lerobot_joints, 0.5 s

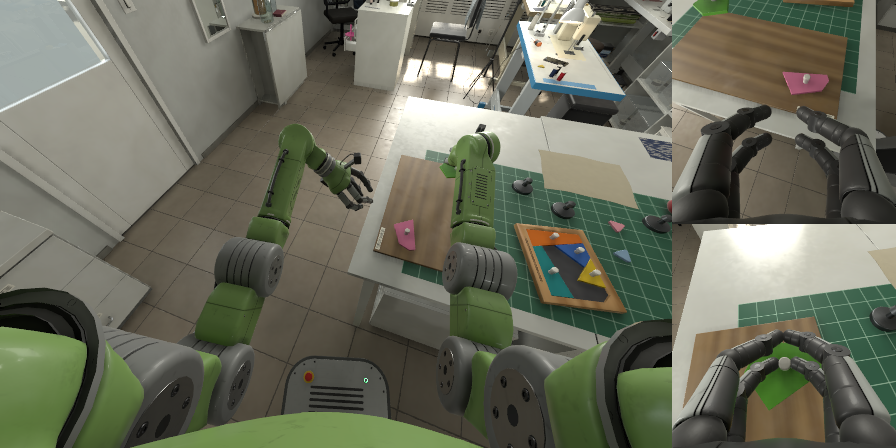R joints 12 15 65 25 8 -68 123, 760 -388 121, 67 -31 -67, -42 -91 0, 0, tips 18 -7 146, 18 6 146, -18 14 146, -18 -13 147. L joints -9 10 73 21 83 -117 55, 581 -58 121, -1 -70 -71, -100 2 0, 27, tips 18 21 146, 18 -22 147, -18 -22 146, -18 22 146. Torso joints 671. Base. Camera 107 2 657, 57 3 -82, 5 -100 0
{"right_j1.pos": 12.4, "right_j2.pos": 15.2, "right_j3.pos": 64.5, "right_j4.pos": 24.9, "right_j5.pos": 8.1, "right_j6.pos": -68.1, "right_j7.pos": 122.6, "right_grip.pos": 0, "right_thumb_x.pos": 18.4, "right_thumb_y.pos": -6.9, "right_thumb_z.pos": 145.9, "right_index_x.pos": 18.4, "right_index_y.pos": 6.3, "right_index_z.pos": 145.7, "right_middle_x.pos": -18.4, "right_middle_y.pos": 14.2, "right_middle_z.pos": 146.4, "right_ring_x.pos": -18.4, "right_ring_y.pos": -13.2, "right_ring_z.pos": 146.7, "left_j1.pos": -9.0, "left_j2.pos": 10.4, "left_j3.pos": 73.1, "left_j4.pos": 21.4, "left_j5.pos": 83.1, "left_j6.pos": -116.5, "left_j7.pos": 54.8, "left_grip.pos": 22, "left_thumb_x.pos": 18.4, "left_thumb_y.pos": 21.1, "left_thumb_z.pos": 146.1, "left_index_x.pos": 18.4, "left_index_y.pos": -22.0, "left_index_z.pos": 146.8, "left_middle_x.pos": -18.4, "left_middle_y.pos": -21.9, "left_middle_z.pos": 146.5, "left_ring_x.pos": -18.4, "left_ring_y.pos": 21.8, "left_ring_z.pos": 146.3, "t1.pos": 670.8, "forward.pos": 0.0, "left.pos": 0.0, "turn_left.pos": 0.0}

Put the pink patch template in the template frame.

{"right_j1.pos": 17.4, "right_j2.pos": 9.8, "right_j3.pos": 68.8, "right_j4.pos": 27.7, "right_j5.pos": 31.2, "right_j6.pos": -70.4, "right_j7.pos": 93.8, "right_grip.pos": 0, "right_thumb_x.pos": 18.4, "right_thumb_y.pos": -5.1, "right_thumb_z.pos": 145.0, "right_index_x.pos": 18.4, "right_index_y.pos": 3.2, "right_index_z.pos": 144.3, "right_middle_x.pos": -18.4, "right_middle_y.pos": 8.8, "right_middle_z.pos": 144.5, "right_ring_x.pos": -18.4, "right_ring_y.pos": -7.2, "right_ring_z.pos": 144.6, "left_j1.pos": -20.9, "left_j2.pos": 17.8, "left_j3.pos": 66.4, "left_j4.pos": 18.6, "left_j5.pos": 81.4, "left_j6.pos": -113.0, "left_j7.pos": 52.4, "left_grip.pos": 22, "left_thumb_x.pos": 18.4, "left_thumb_y.pos": 21.1, "left_thumb_z.pos": 146.2, "left_index_x.pos": 18.4, "left_index_y.pos": -22.5, "left_index_z.pos": 147.0, "left_middle_x.pos": -18.4, "left_middle_y.pos": -21.3, "left_middle_z.pos": 146.7, "left_ring_x.pos": -18.4, "left_ring_y.pos": 22.6, "left_ring_z.pos": 146.6, "t1.pos": 670.8, "forward.pos": 0.0, "left.pos": 0.1, "turn_left.pos": 0.0}
